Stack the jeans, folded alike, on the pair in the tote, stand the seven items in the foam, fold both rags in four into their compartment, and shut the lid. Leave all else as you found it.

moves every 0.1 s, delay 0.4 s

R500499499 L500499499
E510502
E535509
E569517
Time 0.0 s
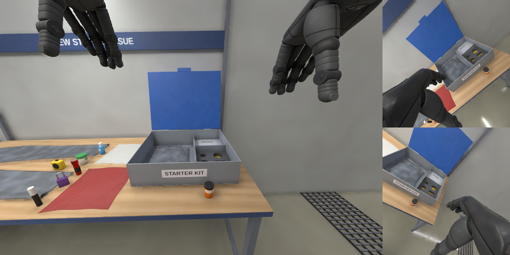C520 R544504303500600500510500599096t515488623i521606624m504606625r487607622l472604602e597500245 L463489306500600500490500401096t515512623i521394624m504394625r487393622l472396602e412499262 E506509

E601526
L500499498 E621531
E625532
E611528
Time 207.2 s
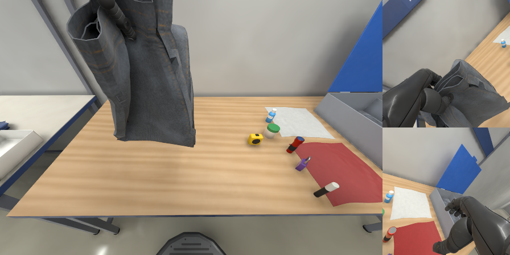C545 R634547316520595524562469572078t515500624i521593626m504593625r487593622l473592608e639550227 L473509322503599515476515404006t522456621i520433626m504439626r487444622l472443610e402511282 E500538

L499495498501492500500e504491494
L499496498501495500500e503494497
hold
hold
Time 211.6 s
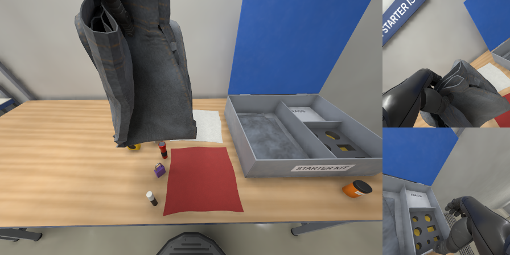C545 R634548317520595524562469572078t515500624i521593626m504593625r487593622l473592608e639550227 L473507321500598518498518402006t522456622i520433626m504439626r488444622l472443610e404502275 E500538

B503434499
B503435500
B504437500
B504438500
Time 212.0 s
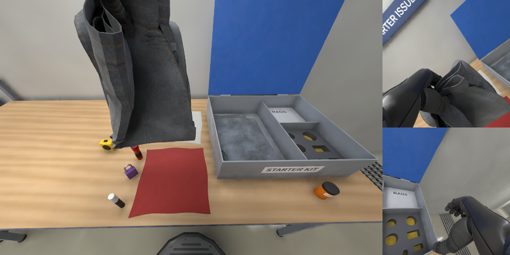C545 R634547317520595524562469572078t515500624i521593626m504593625r487593622l473592608e635550226 L473507321500598518499518402006t522456622i520433626m504439626r488444622l472443610e400502275 E500538

B503441499
B502442499
B502444499
B503446500
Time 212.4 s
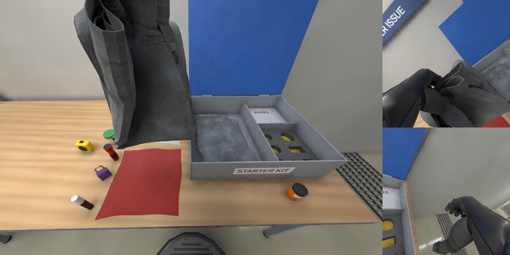C545 R633547317520595524562469572078t515500624i521593626m504593625r487593622l473592608e636550227 L473507321500598518499518402006t522456622i520433626m504439626r488444622l472443610e401502275 E500538

B503449500
B503451500
B502454499
B502457500
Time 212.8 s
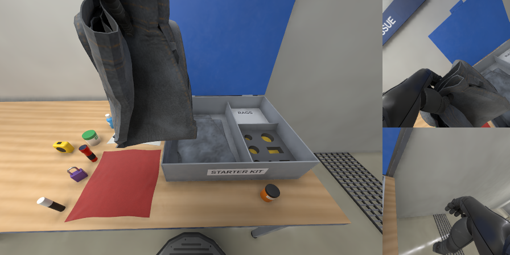C545 R633547317520595524562469572078t515500624i521593626m504593625r487593622l473592608e639550227 L473507321500598518499518402006t522456622i520433626m504439626r488444622l472443610e404502275 E500538

B502459500
B502463500
B502466499
B501469500
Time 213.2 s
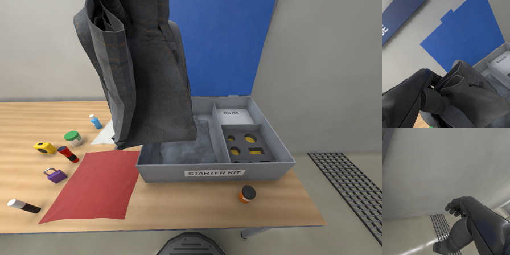C545 R633548317520595524562469572078t515500624i521593626m504593625r487593622l473592608e639550227 L473507321500598518499518402006t522456622i520433626m504439626r488444622l472443610e403502275 E500538

B501472500
B501475500
B501480499
B501483500
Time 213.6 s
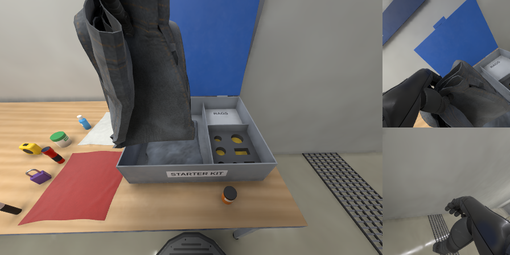C545 R633548317520595524562469572078t515500624i521593626m504593625r487593622l473592608e639550227 L473507321500598518499518402006t522456622i520433626m504439626r488444622l472443610e403502275 E500538

B501486500
B501489500
B500493500
hold
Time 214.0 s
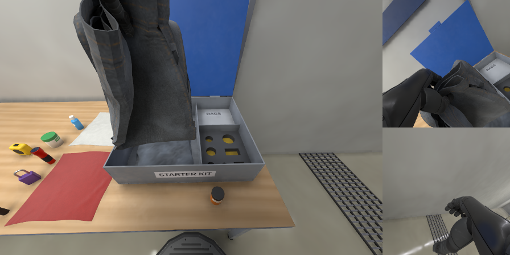C545 R633548317520595524562469572078t515500624i521593626m504593625r487593622l473592608e638550227 L473507321500598518499518402006t522456622i520433626m504439626r488444622l472443610e402502275 E500538

hold
hold
hold
hold
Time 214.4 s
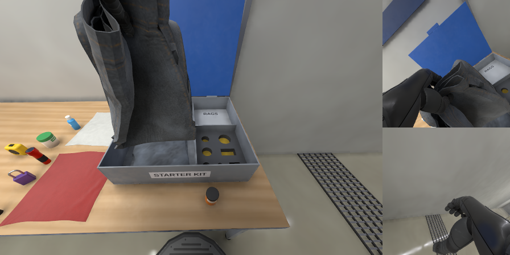C545 R633547317520595524562469572078t515500624i521593626m504593625r487593622l473592608e639550227 L473507321500598518499518402006t522456622i520433626m504439626r488444622l472443610e403502275 E500538

hold
hold
hold
hold
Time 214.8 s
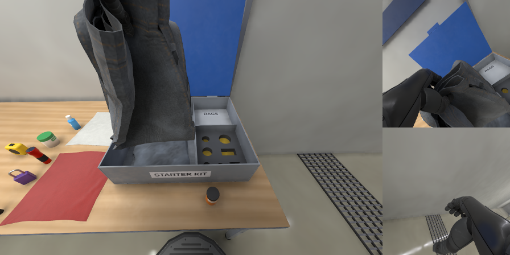C545 R634547317520595524562469572078t515500624i521593626m504593625r487593622l473592608e639550227 L473507321500598518499518402006t522456622i520433626m504439626r488444622l472443610e404502275 E500538

hold
hold
L497499498
R500499499 L494502497500499500500
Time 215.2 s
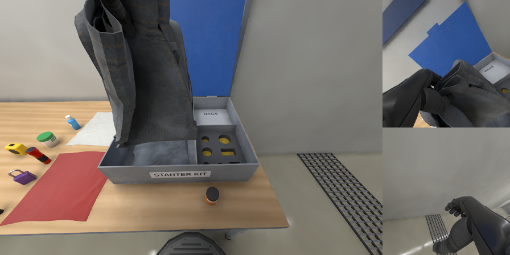C545 R634547317520595524562469572078t515500624i521593626m504593625r487593622l473592608e639550227 L473507321500598518499518402006t522456622i520433626m504439626r488444622l472443610e404502275 E500538

L490505495
L487508494499498500500e488503492
L486510494499498499500e486501487
L488513495499498499500e488502489
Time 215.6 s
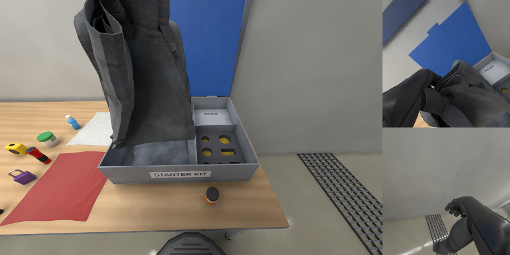C545 R634547317520595524562469572078t515500624i521593626m504593625r487593622l473592608e639550227 L473507321500598518499518402006t522456622i520433626m504439626r488444622l472443610e404502275 E500538

L492515496499498500500e490505496
L496516498498499500500t501462474e493506500
L498518498
L498520499498500500500
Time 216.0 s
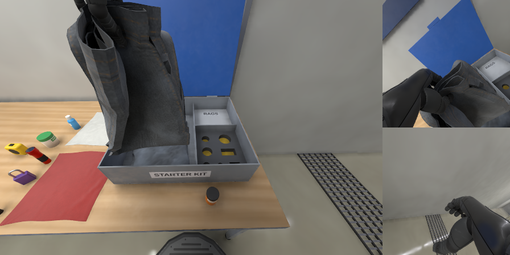C545 R634547316520595524562469572078t515500624i521593626m504593625r487593622l473592608e639550226 L468512319500599516501516401006t522456622i520433626m504439626r488444622l472443610e399503272 E500538

L497520499498499500500
L497520499498499500500
L498520499498500500500
L498519499
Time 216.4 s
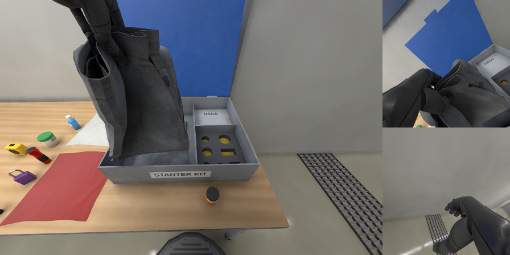C545 R634548317520595524562469572078t515500624i521593626m504593625r487593622l473592608e639549226 L467520318500599514502514401006t522456622i520433626m504439626r488444622l472443610e396506271 E500538

L498519500498500499500
L498519501498499499500
L499519503498499500500
L499518503498500500500e497506502
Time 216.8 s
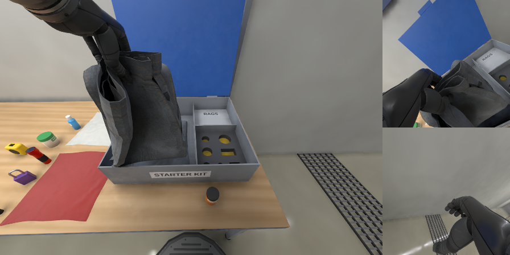C545 R634547317520595524562469572078t515500624i521593626m504593625r487593622l473592608e639550226 L466529318499599511502511401006t522456622i520433626m504439626r488444622l472443610e394510273 E500538

L499516504498500500500e498505502
L499513503498500500500e498505502
L499509502e499504502
L499505502e499502501
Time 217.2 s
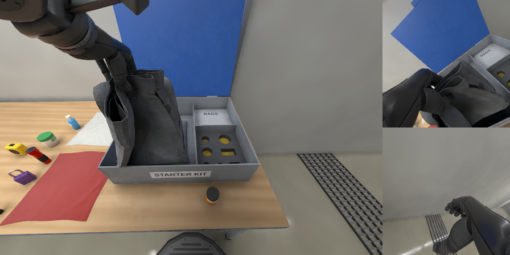C545 R634547317520595524562469572078t515500624i521593626m504593625r487593622l473592608e639550226 L466537318500600509502509400006t522457622i520433626m504439626r488444622l472443610e392514274 E500538

L499501501500499499500
hold
hold
L499497499500500500500
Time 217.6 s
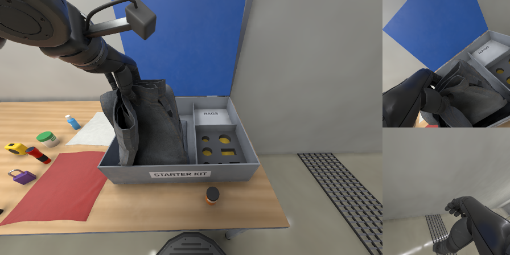C545 R634547316520595524562469572078t515500624i521593626m504593625r487593622l473592608e639550226 L466544320499600506501506400006t522457622i520433626m504439626r488444622l472443610e391516275 E500538

hold
hold
hold
hold
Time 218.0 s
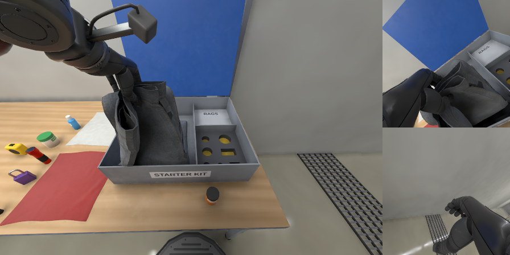C545 R634547317520595524562469572078t515500624i521593626m504593625r487593622l473592608e639550226 L466545320500600506502506400006t522457622i520433626m504439626r488444622l472443610e391516275 E500538

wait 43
L499501499
L499505498499500500500
L499510498
L500512499499500500500
L500514500498500500500
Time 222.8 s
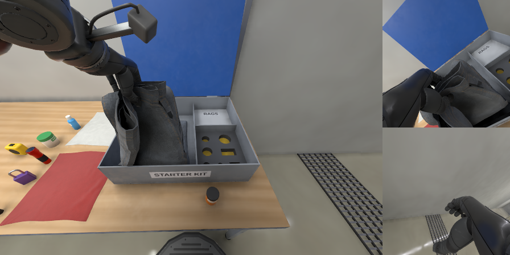C545 R634547317520595524562469572078t515500624i521593626m504593625r487593622l473592608e639550226 L466545320500600505502505400006t522457622i520433626m504439626r488444622l472443610e391516275 E500538

L499514502497500500500
L498512507497501500500
L498510513497501499500
L499508518497501499500
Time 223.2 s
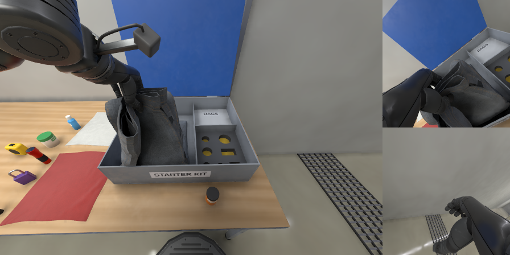C545 R634547317520595524562469572078t515500624i521593626m504593625r487593622l473592608e639550226 L467550320500600504501504400006t522457622i520433626m504439626r488444622l472443610e391518276 E500538

L499507522497501500500
L499507524497502500500i500533486
L499507525497502500500e506504508
L499507523497501500500e505503507
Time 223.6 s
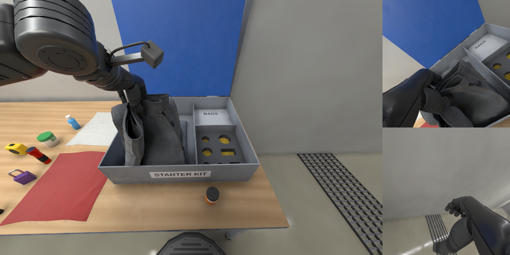C545 R634547317520595524562469572078t515500624i521593626m504593625r487593622l473592608e639550226 L466555324500600500500500400006t522457622i520433626m504439626r488444622l472443610e390521278 E500538

L499508522497501500500e506504508
L499509520497501500500
L499509519498501499500
L498509517498501499500
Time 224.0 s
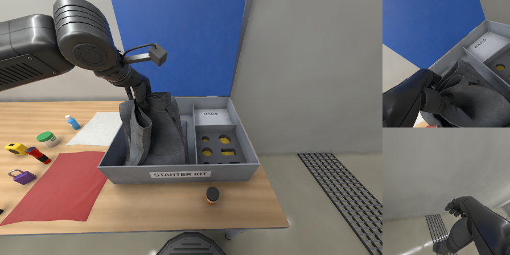C545 R634547316520595524562469572078t515500624i521593626m504593625r487593622l473592608e639549226 L466559333499600495497495400006t522457622i519433626m504439626r488444622l472443610e392523282 E500538

L498510517498501500500
L499511517498501500500
L499511517498501500500l500501500
L499511517498501500500
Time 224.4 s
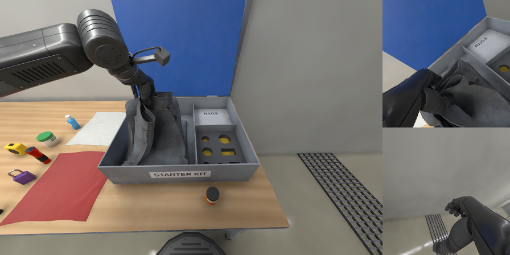C545 R634547316520595524562469572078t515500624i521593626m504593625r487593622l473592608e639550226 L466563341500600491496491401006t522457622i519433626m504439625r488444622l472443610e395526285 E500538

L499511517498501500500
L498511516498501499500
L498511516498501499500r500501500
L499511516498501500500e509505508
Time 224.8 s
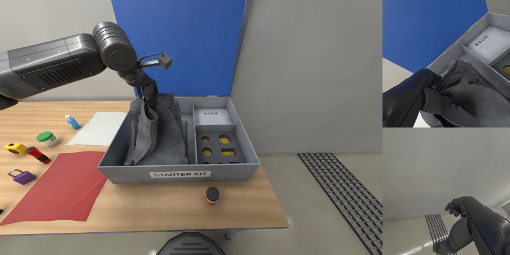C545 R634547316520595524562469572078t515500624i521593626m504593625r487593622l473592608e639550226 L466568348499599488494488401006t522457622i519433626m504439625r488444622l472443610e398529288 E500538

L499512516498501500500e510503508
L499512516498501500500
L498512515498501500500
L499512515
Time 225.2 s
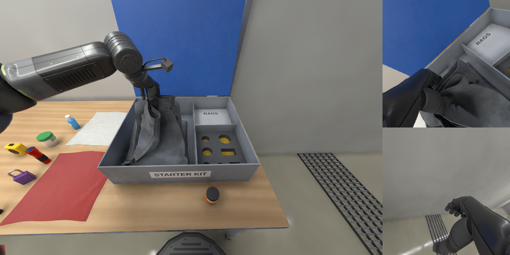C545 R634547316520595524562469572078t515500624i521593626m504593625r487593622l473592608e639550226 L466573355499599484492484402006t522457622i519433626m504440625r488445622l472444610e400532292 E500538

L499512515499501499500
L499513515498500500500
L499513515498501500500
L499513515
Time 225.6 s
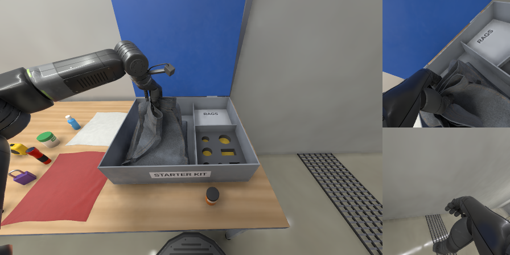C545 R634548317520595524562469572078t515500624i521593626m504593625r487593622l473592608e639550226 L466580362498598481490481402006t522457622i519433626m504440625r488445622l472444610e404534295 E500538

L499513515499501499500
L498513514499500500500
L499514514498500500500m501515493
L499514514
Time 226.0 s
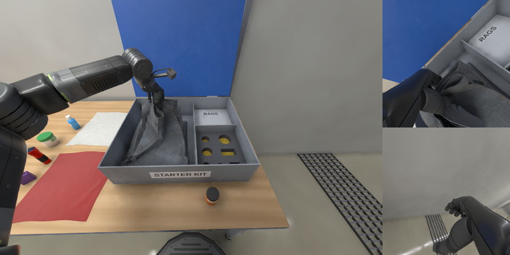C545 R634548317520595524562469572078t515500624i521593626m504593625r487593622l473592608e639549226 L466586369497598478489478403005t522457622i519434626m504440625r488445622l472444610e409538298 E500538

L500514514499500500500
L499514514499500500500
L499515513
L499516513499500499500
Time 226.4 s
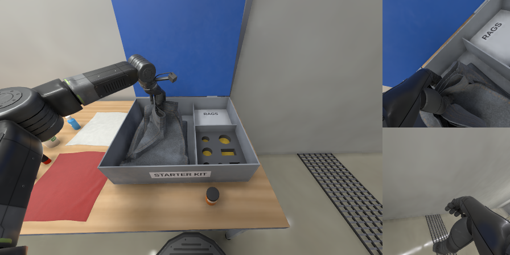C545 R634548316520595524562469572078t515500624i521593626m504593625r487593622l473592608e639550226 L466593375497597476488476404005t522457622i519434626m504440625r488445622l473444610e413542301 E500538

L499515512
L499513511499500500500
L499511509
L500508506
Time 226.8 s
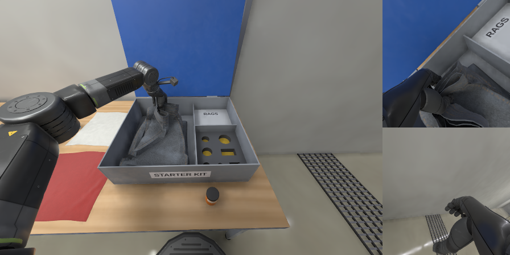C545 R634548316520595524562469572078t515500624i521593626m504593625r487593622l473592608e639549226 L466599381497597474488474404005t522457622i519434626m504440625r488445622l473444610e419546304 E500538

L499505504500499500500
L499502502
hold
hold
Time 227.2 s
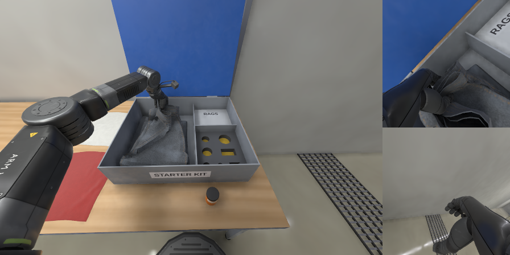C545 R634548316520595524562469572078t515500624i521593626m504593625r487593622l473592608e639550226 L465605385496596473488472405005t522457622i519434626m504440625r488445622l472444610e425550306 E500538

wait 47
L499500501501499500500
L499502502501498500500e502498500
L499504504502497499500
L498504504503497499500
L498505504502497499500
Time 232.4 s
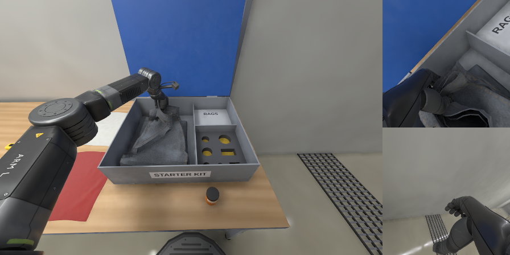C545 R634548317520595524562469572078t515500624i521593626m504593625r487593622l473592608e639550226 L465606386496596472488472405005t522457622i519434626m504440625r488445622l472444610e427551307 E500538

L498504503502497500500
hold
hold
hold
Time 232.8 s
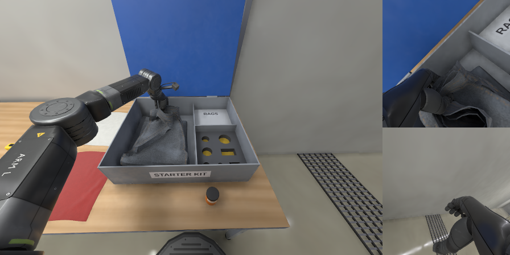C545 R634547317520595524562469572078t515500624i521593626m504593625r487593622l473592608e639550226 L465608388498597475491475404005t522457622i519434626m504440625r488445622l472444610e427551307 E500538

L500500500t500462475l500499500
L500500501502499500500t497478488i501520493m500505497r499493501l499492501
L500500501503499500500t494510501i501498499m500488500r500483501l498483502
L500499500503499500500t493530502i501484499m500480500r500478500l499479501
L499498500503499500500t493533502i501482499m500478500r501484499l501480499
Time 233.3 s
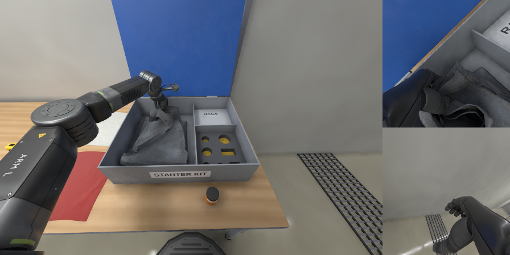C545 R634547317520595524562469572078t515500624i521593626m504593625r487593622l473592608e639550226 L465609389498597476493476403006t522457622i519434626m504440625r488445622l472444610e427552307 E500538

L499498500503500500500t495531500i501483499m500483499r500488499l502486498
L498498500503500499500t497521498i501494499m500494499r500492499
L499499499502499499500t498513498i500499500m500501500
L498499499502499500500t500501500i500503501m500501501r500499500l500500499
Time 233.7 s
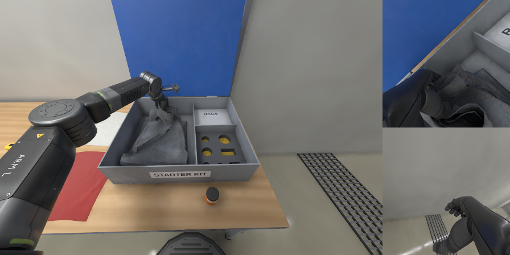C545 R634547317520595524562469572078t515500624i521593626m504593625r487593622l473592608e639550226 L465609389498598479494479402034t517474624i520425626m504425626r487426623l471425611e426552307 E500538

L499498499503499500500t502474500i499511500m500504500r500503500l500503500
L499498500t504454493i499521497m500509498
L499498500502500500500t506446484i499526494m500514497r500503500l500503500
L499498500503500500500t504464486i500521494m500515497r500507500l500507500
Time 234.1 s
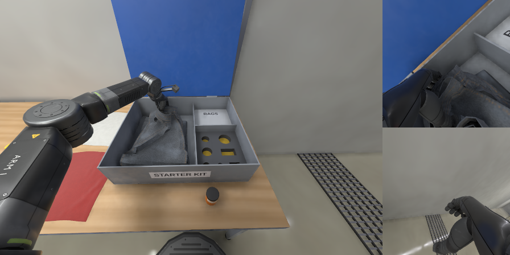C545 R634547316520595524562469572078t515500624i521593626m504593625r487593622l473592608e639550226 L465609390499598482495482402069t513500623i521415625m504416625r487416621l473414610e424552306 E500538

L499498500t502484494i500514497m500512499r500512500l500512500
L499498501503499499500t500494499i500511498r500513500l499513500
Lt500500501i500508500m500504501r500511500l500510500
L499498500503499500500t499504502i500505500r500508500l500507500
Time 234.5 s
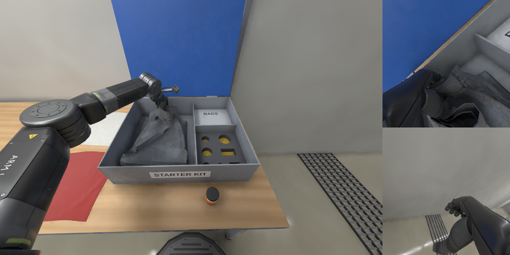C545 R634547316520595524562469572078t515500624i521593626m504593625r487593622l473592608e639550226 L465609390499599486495486401014t517459618i520433623m504426623r488420622l473418609e423551306 E500538

Lt499505502i500504500l500505500
L499498500503500500500t499504502i500503500m500501501r500504500
L499498500503500499500t499503502i500502500l500502500
Lt499503501l500502500
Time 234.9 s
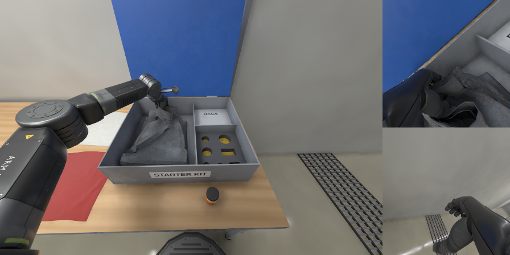C545 R634547316520595524562469572078t515500624i521593626m504593625r487593622l473592608e639550226 L465608391500599489496489401014t517462621i521434625m504433624r487434622l473432609e421551305 E500538

Lm500501500r500503499l500502500
Lm500502500l500502500
hold
Lm500501500
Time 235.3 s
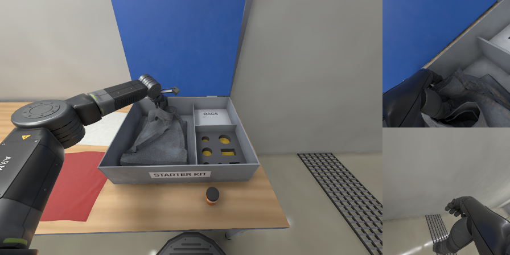C545 R634547316520595524562469572078t515500624i521593626m504593625r487593622l473592608e639550226 L465608391500600493496493400019t516468623i521436625m504433625r487438622l473436609e420551305 E500538

L499498500501500500500
L499496500503500500500t500500501
L499492502505500500500
L499489503507500500500
L499486503509500500500m500501500r500502500l500501500e492490496
L498485502510500500500t500497499i500502500e490491496
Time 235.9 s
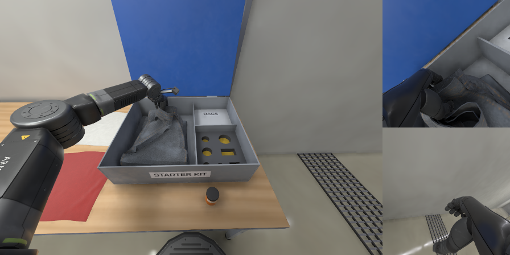C545 R634547316520595524562469572078t515500624i521593626m504593625r487593622l473592608e639550226 L465608391500600493496493400020t515470624i521436625m504435625r487440622l473438609e420551305 E500538

L499484501510500500500l500501500e490494496
L499485500508499499500r500501500l500501500e491496496
L499483499507500499500e493493497
L498484499505500500500
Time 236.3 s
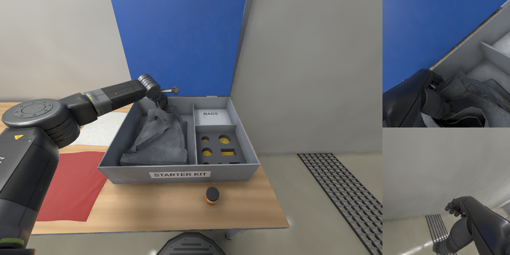C545 R634547316520595524562469572078t515500624i521593626m504593625r487593622l473592608e639549226 L465605393500600502496502400022t515473625i521436625m504435625r487440622l473439609e417549304 E500538

L499484498503500500500
L500484498502500500500
L499484498502500500500
L499486497503500500500t499505500i500493500m500495500r500489500l499489500
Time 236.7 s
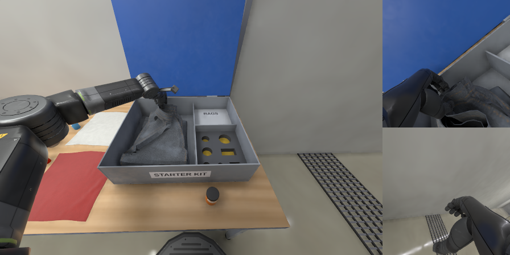C545 R634547316520595524562469572078t515500624i521593626m504593625r487593622l473592608e639550226 L465598394500599514497514401019t516470624i521438625m504436625r487442622l473440609e413546302 E500538

L498488497t499511500i500488500m500490500r500483500l500488500
L498491497t500516500i500483500m500485500r500479500l500482500
L499494498501500500500t500516500i500485500m500485500l499483500
L500497499i500490500r500490500l500487500
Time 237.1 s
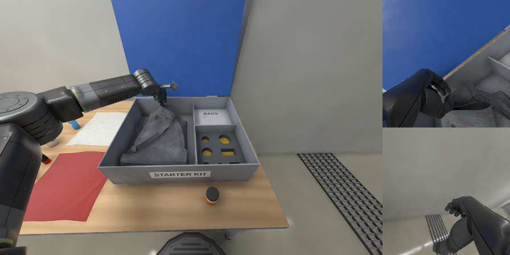C545 R634547316520595524562469572078t515500624i521593626m504593625r487593622l473592608e639550226 L465592394500598518497518402018t516470624i521438625m504436625r487442622l473440609e412544301 E500538

Ll500493499
hold
hold
hold
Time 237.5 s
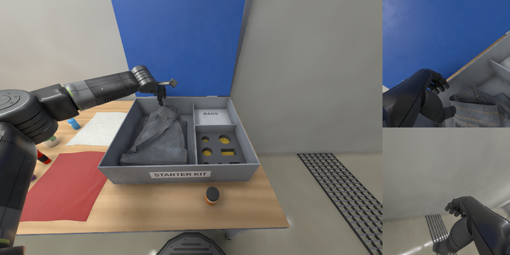C545 R634547316520595524562469572078t515500624i521593626m504593625r487593622l473592608e639550226 L465589393500598521497521402048t515484624i521421625m504422625r487421622l472421610e410543300 E500538

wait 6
L501498497501498500500t500502500i500497500m500497500r500497500l500497500
L503497495502496500500t500503500
L507496492503493500500
L509495490503491500500
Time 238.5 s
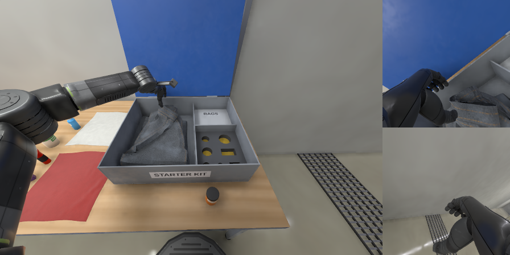C545 R634547316520595524562469572078t515500624i521593626m504593625r487593622l473592608e639550226 L465589393500598521497521402058t515490624i521417625m504417625r487416622l472414609e410543300 E500538

L511495489504489501500
L511496488504487501500e514493505
L511496488505486501500e516491505
L511496488505486501500e518494506
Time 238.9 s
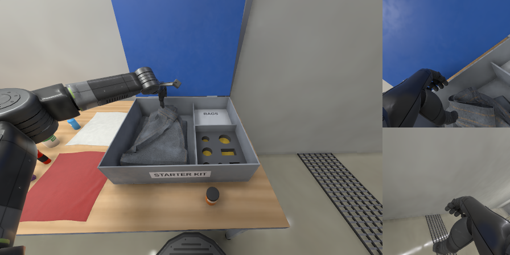C545 R634547316520595524562469572078t515500624i521593626m504593625r487593622l473592608e639550226 L467588391498597524504524403064t515493624i521414625m504414625r487414622l472411609e411542300 E500538

L511498488505486502500
L510498488505486501500
L509499489505486501500
L508499489505486501500
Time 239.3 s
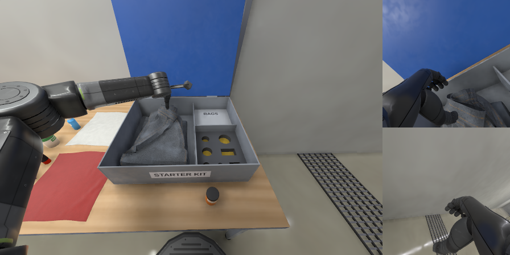C545 R634547316520595524562469572078t515500624i521593626m504593625r487593622l473592608e639549226 L472586387492595529521530407064t515493624i521414625m504414625r487414622l472411609e416539302 E500538

L509500489504486502500
L508501490504487502500
L508506490504487502500
L507513490504486503500
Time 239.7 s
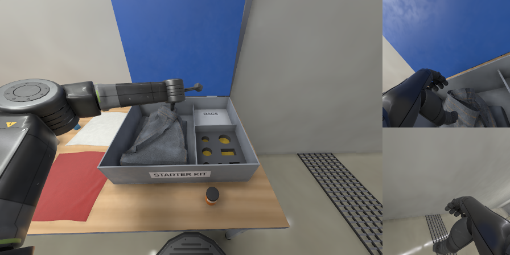C545 R634547316520595524562469572078t515500624i521593626m504593625r487593622l473592608e639550226 L475586383486593533536536414064t515493624i521414625m504414625r487414622l472411609e423539305 E500538

L506518490504486504500e531511505
L506522492504487504500e530514504
L504522494504490503500e525515503
L501522497502493502500
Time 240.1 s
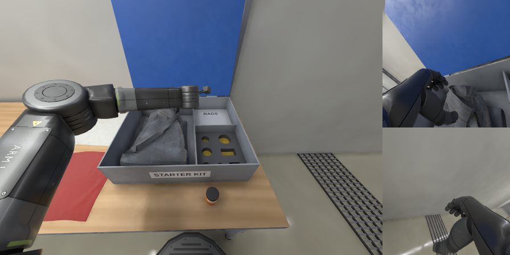C545 R634547316520595524562469572078t515500624i521593626m504593625r487593622l473592608e639550226 L479587380477591535551542425064t515493624i521414625m504414625r487414622l472411609e433541307 E500538

L498518499
L498517500500499500500
L498513500
L498509500
